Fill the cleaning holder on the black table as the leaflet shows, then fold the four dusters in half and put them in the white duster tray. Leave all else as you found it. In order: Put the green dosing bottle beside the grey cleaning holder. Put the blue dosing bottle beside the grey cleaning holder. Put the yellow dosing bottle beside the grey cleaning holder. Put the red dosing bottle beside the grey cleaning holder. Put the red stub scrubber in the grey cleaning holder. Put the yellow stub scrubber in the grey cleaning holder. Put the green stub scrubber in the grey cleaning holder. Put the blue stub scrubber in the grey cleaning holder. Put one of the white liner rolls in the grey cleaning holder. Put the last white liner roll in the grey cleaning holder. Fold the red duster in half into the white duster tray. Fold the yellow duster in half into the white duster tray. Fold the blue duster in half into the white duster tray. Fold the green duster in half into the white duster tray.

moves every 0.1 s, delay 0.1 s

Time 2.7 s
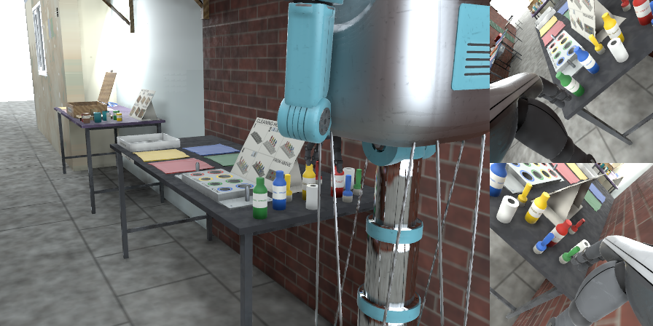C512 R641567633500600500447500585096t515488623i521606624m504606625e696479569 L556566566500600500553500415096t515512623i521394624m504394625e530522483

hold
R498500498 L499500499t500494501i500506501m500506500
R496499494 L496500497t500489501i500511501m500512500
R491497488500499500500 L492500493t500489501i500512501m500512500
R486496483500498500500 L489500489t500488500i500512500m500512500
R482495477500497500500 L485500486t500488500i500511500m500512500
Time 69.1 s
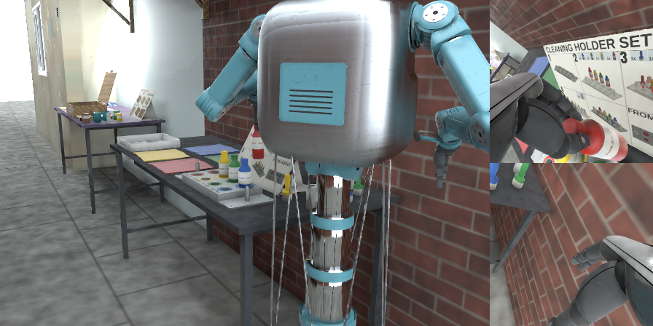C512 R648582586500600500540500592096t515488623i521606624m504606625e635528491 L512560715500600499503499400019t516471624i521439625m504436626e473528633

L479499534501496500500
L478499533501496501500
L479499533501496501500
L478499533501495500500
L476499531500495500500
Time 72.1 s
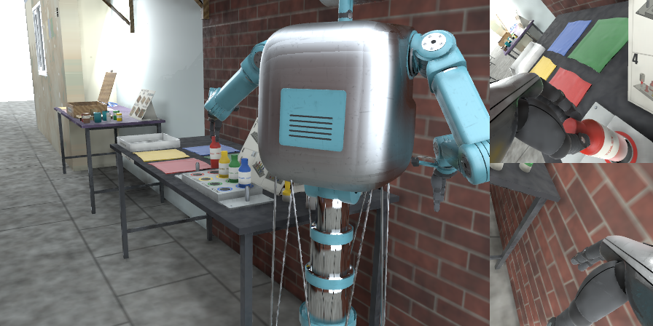C512 R648601586500600500540500592096t515488623i521606624m504606625e630547491 L466579752500600500526500403019t516471624i521439625m504436626e477533656

hold
R500500499
hold
hold
L500501500
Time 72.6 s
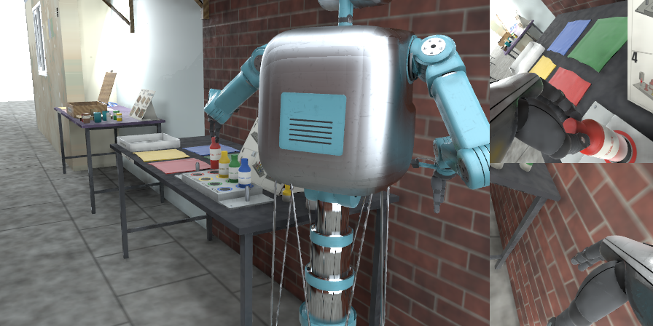C512 R648601586500600500540500592096t515488623i521606624m504606625e629549491 L466579752500600500526500403019t516471624i521439625m504436626e477534656

L499503500
L498505500
L498505500
L499505500
L500505500
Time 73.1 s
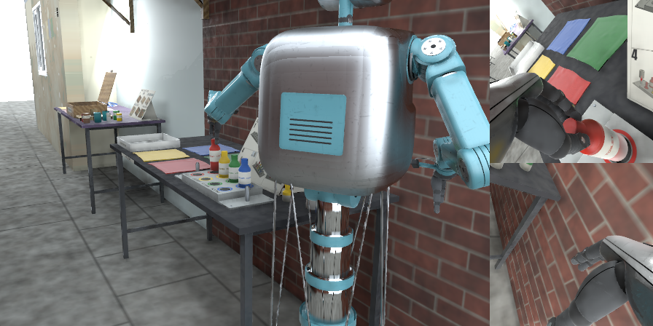C512 R648601586500600500540500592096t515488623i521606624m504606625e629549491 L466581752500600500526500403019t516471624i521439625m504436626e477535656

L500505500
L500505499
L500505499
L500505500
L500505500
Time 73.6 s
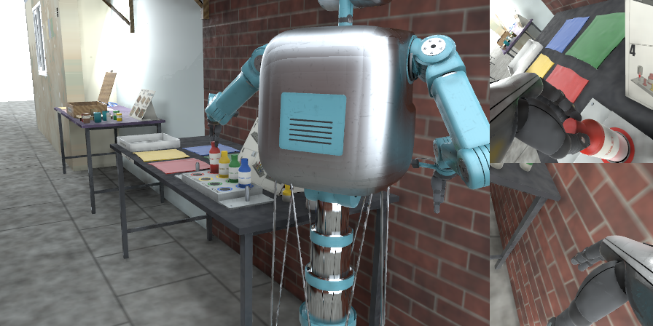C512 R648601586500600500540500592096t515488623i521606624m504606625e629549491 L466585752500600500526500403019t516471624i521439625m504436626e478535656

L500505500
L500506500
L500505500
L500505500
L500505500
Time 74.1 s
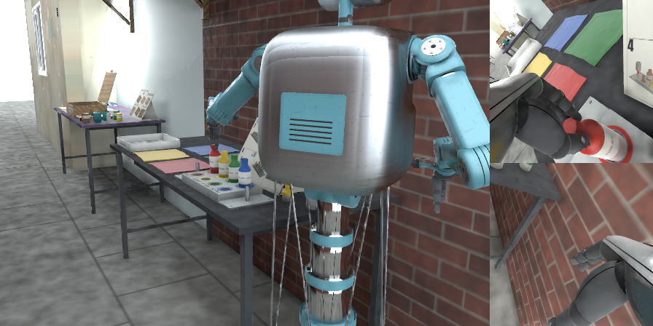C512 R648601586500600500540500592096t515488623i521606624m504606625e629549491 L466588752500600500526500403019t516471624i521439625m504436626e479536657

L500505500
L500504500
L500504500
L500503500
L500502500
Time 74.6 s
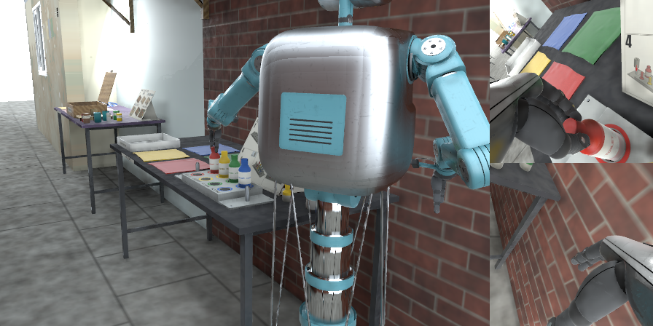C512 R648601586500600500540500592096t515488623i521606624m504606625e629549491 L466591752500600500526500403019t516471624i521439625m504436626e480536657

L500502499
L500503499
L500504500t500480494
L500500500
hold
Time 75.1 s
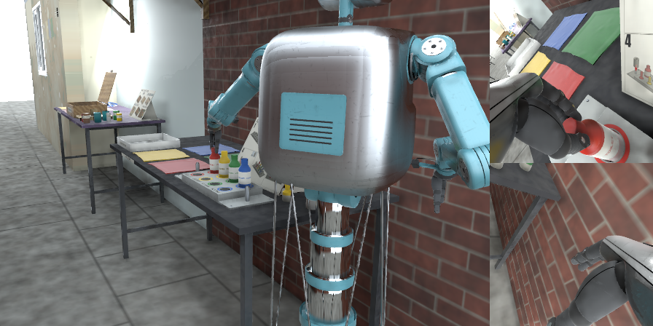C512 R648602585500600500540500592096t515488623i521606624m504606625e629549491 L466591752500600500526500403019t516471624i521439625m504436626e480536657

L499500500
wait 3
Lt500486496i500507498m500506498
Lt500497500i500502500m500502500
Lt500501500i500499500m500499500
Lt500501500i500499500m500499500
Lt500501499i500498499m500498499
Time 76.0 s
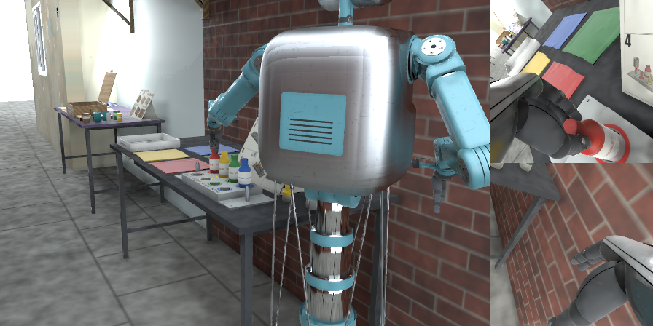C512 R648602586500600500540500592096t515488623i521606624m504606625e629549491 L466591752500600500526500403022t516474625i521438625m504435626e480536657

Lt500502500i500497500m500497500
Lt500506499i500492500m500492499
Lt500511500i500487501m500488500
Lt500510500i500487501m500489500
Lt500506500i500492500
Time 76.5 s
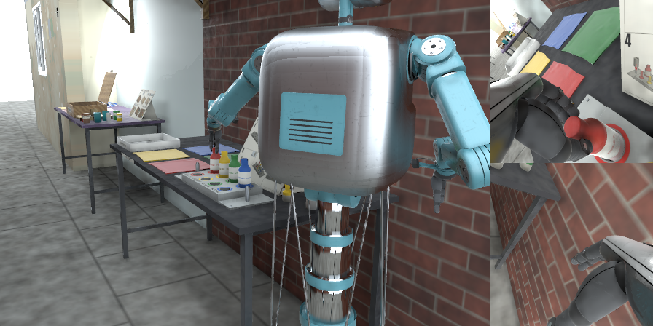C512 R648602586500600500540500592096t515488623i521606624m504606625e629549491 L466591752500600500526500403040t515481624i521427625m504425626e480536657

Lm500498500
hold
Li500499500
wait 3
L500495500
L500488500
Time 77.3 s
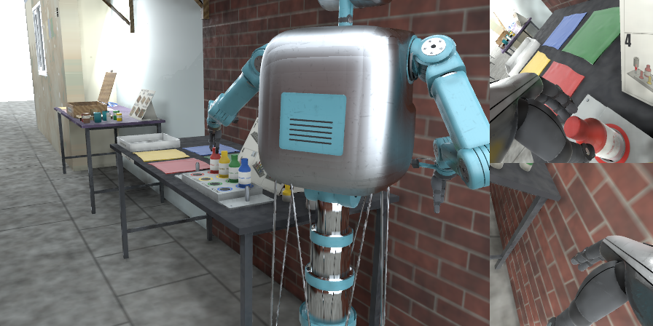C512 R648602586500600500540500592096t515488623i521606624m504606625e629549491 L466591752500600500526500403049t515485624i521421625m504421626e480536657

L500479500
L501473499
L507469493
L513469486
L522481478
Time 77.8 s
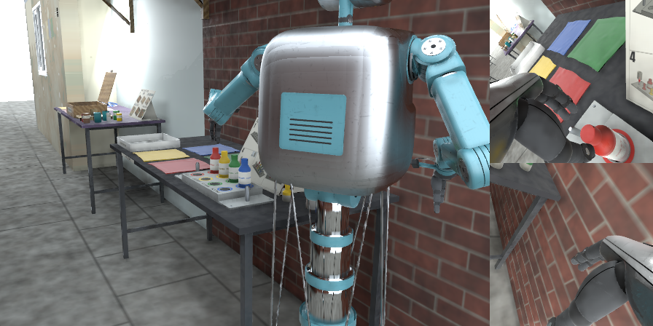C512 R648602586500600500540500592096t515488623i521606624m504606625e629549491 L468578750500600500526500403049t515485624i521421625m504421626e476535655

L529494471
L532501468499499500500
L532502468
L532502468499499499500
L532503468
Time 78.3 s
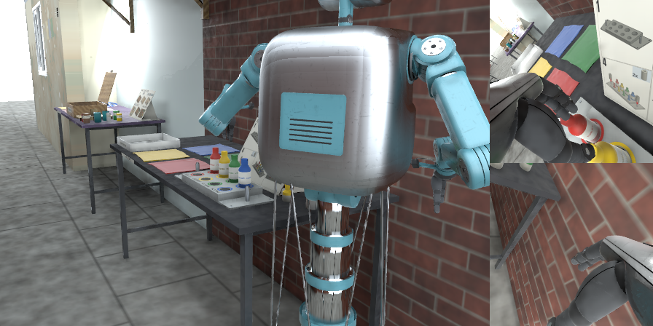C512 R648602586500600500540500592096t515488623i521606624m504606625e629549491 L483574734499600500527500404049t515485624i521421625m504421626e473543643

L533503468
L533502467
L533502467499499500500
L532502468
L532503469
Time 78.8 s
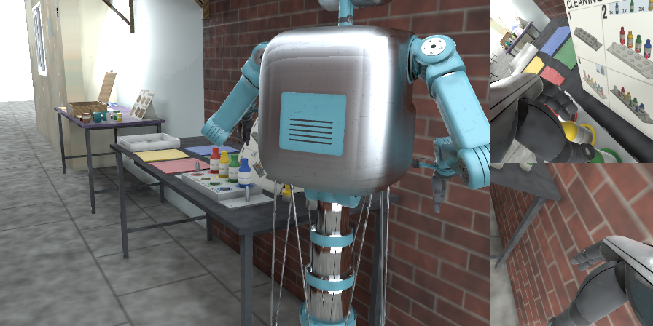C512 R648601586500600500540500592096t515488623i521606624m504606625e629549491 L501575717500600500528500404049t515485624i521421625m504421626e476551633

L532503469500499500500
L533503469
L533504469e510509490
L533505469499499499500e511508491
L532505469
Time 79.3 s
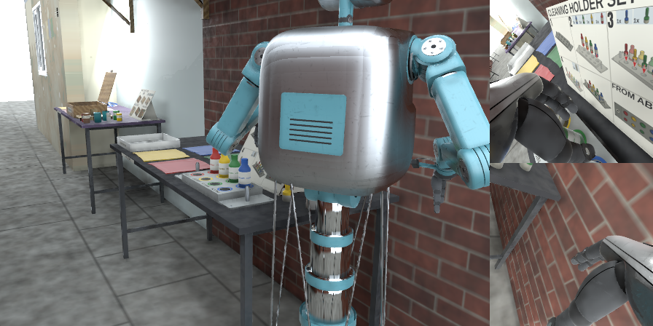C512 R648602586500600500540500592096t515488623i521606624m504606625e629549491 L519577700499600500530501404049t515485624i521421625m504421626e481557625

L533505470499499500500
L533506470499498500500
L533506470
L533506470500499500500
L535507474500498500500
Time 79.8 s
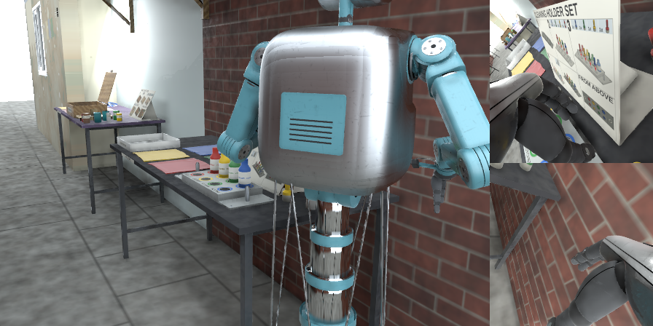C512 R648602586500600500540500592096t515488623i521606624m504606625e629549491 L537580683500600500532500405049t515485624i521421625m504421626e491562620

L538507479
L542507488499498500500
L544506497499497500500
L544506506500497500500
L543506512500497500500
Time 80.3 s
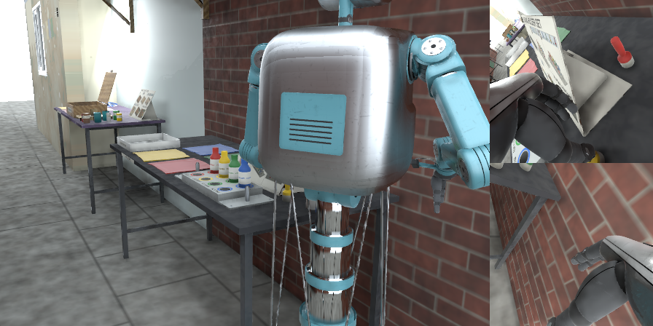C512 R648601586500600500540500592096t515488623i521606624m504606625e629549491 L559583676500600500537500407049t515485624i521421625m504421626e509567619

L541505516
L539505519500497499500
L537505523500494499500
L535505527500492499500
L532504532501491500500e535484523
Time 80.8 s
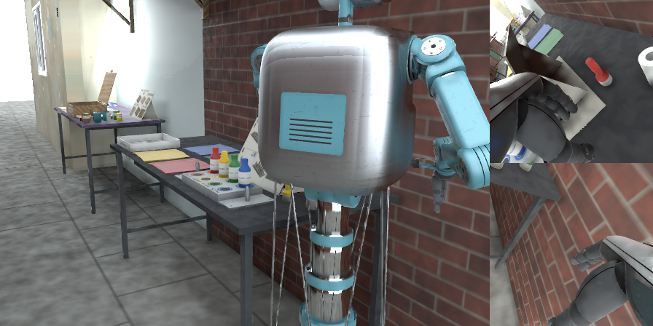C512 R648601586500600500540500592096t515488623i521606624m504606625e629549491 L580586687499600499544500410049t515485624i521421625m504421626e531565627

L528504535501491500500e527480533
L520504538500490499500e521477536
L511504541500490499500e519477530
L501503538501492499500
L495503531501494499500
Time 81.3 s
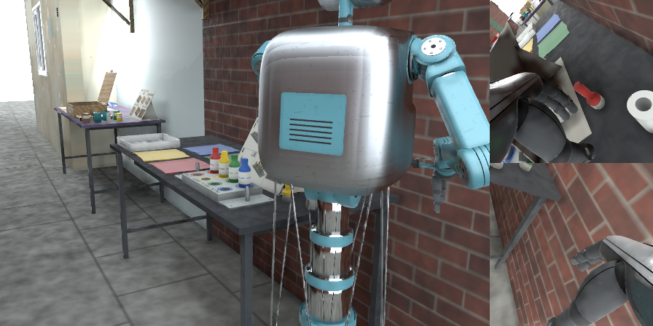C512 R648602586500600500540500592096t515488623i521606624m504606625e629549491 L591589707499600499560500420049t515485624i521421625m504421626e547554643

L493502523500496499500
L494501515500497499500
L496500507
L499500502501500500500
hold
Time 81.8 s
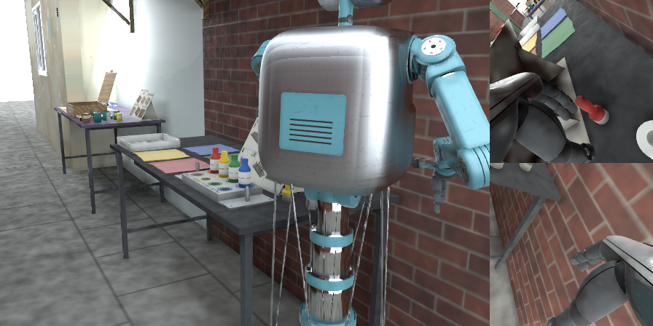C512 R648602586500600500540500592096t515488623i521606624m504606625e629549491 L589589716500600499564499423049t515485624i521421625m504421626e549549649

hold
L498501503
L495501508500499500500
L492502513500498500500
L490503517500498500500
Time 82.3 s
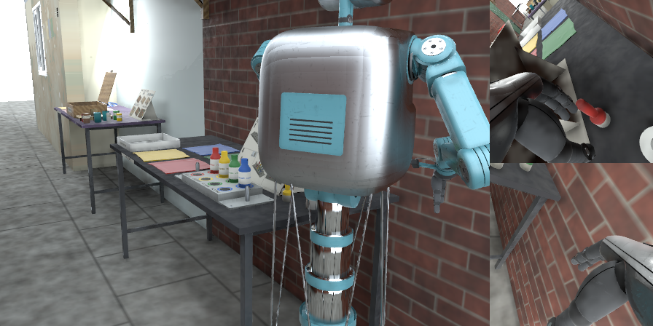C512 R648601586500600500540500592096t515488623i521606624m504606625e629549491 L587590718500600500565500424049t515485624i521421625m504421626e549548650

L489502519500498500500
L488502520500497500500
L489504520500497500500
L490506518500498500500
L492511514
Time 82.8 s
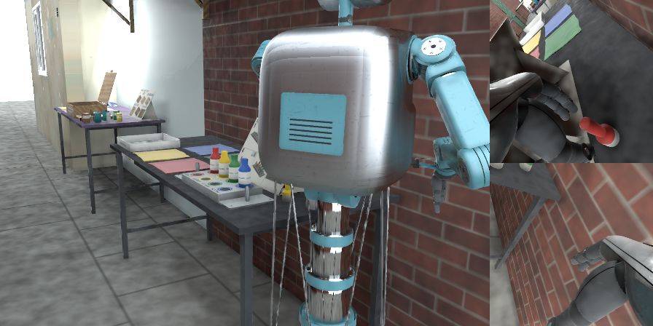C512 R648601586500600500540500592096t515488623i521606624m504606625e629549491 L581592728500600499568500427049t515485624i521421625m504421626e549544655

L494516510501499500500
L496520505
L499521502
L500517500
L500511500
